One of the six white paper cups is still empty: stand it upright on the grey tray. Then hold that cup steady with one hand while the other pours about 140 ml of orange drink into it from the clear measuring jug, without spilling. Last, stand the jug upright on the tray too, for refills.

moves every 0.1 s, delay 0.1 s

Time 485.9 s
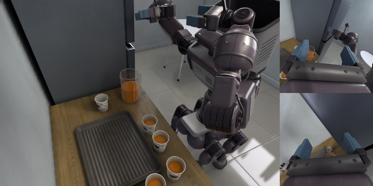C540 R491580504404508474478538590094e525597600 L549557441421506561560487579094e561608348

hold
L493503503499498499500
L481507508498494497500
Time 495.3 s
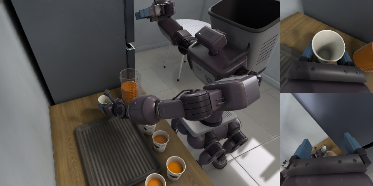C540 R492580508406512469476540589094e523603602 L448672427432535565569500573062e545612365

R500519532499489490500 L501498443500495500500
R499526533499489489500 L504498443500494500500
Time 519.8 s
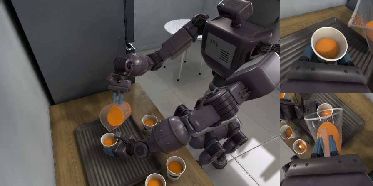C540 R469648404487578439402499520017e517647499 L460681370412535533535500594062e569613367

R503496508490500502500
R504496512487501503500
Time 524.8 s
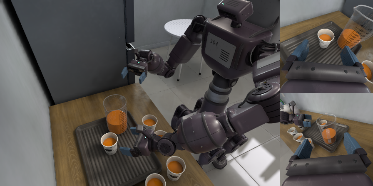C540 R484639441458524412410499543094e545684531 L482660362412535533535500594094e591591347

hold
hold
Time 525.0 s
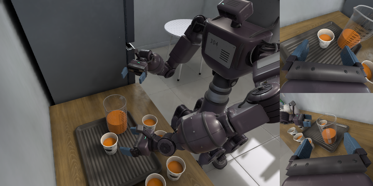C540 R484639441458524412410499543094e545684531 L482660362412535533535500594094e591591347

hold
hold
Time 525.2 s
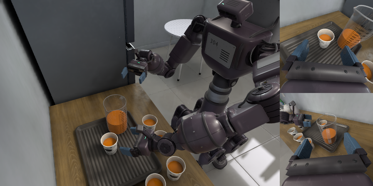C540 R484639441458524412410499543094e545684531 L482660362412535533535500594094e591591347

hold
hold
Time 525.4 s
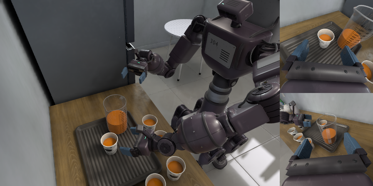C540 R484639441458524412410499543094e545684531 L482660362412535533535500594094e591591347

hold
hold
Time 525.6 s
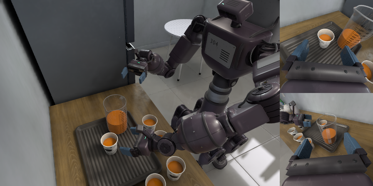C540 R484639441458524412410499543094e545684531 L482660362412535533535500594094e591591347

hold
hold
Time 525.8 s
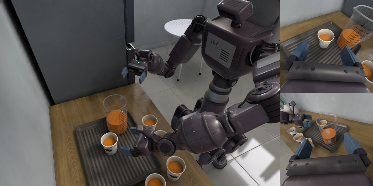C540 R484639441458524412410499543094e545684531 L482660362412535533535500594094e591591347

hold
hold
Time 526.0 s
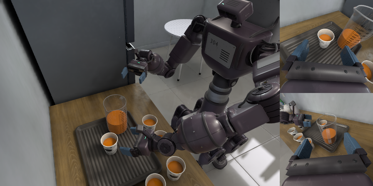C540 R484639441458524412410499543094e545684531 L482660362412535533535500594094e591591347

done
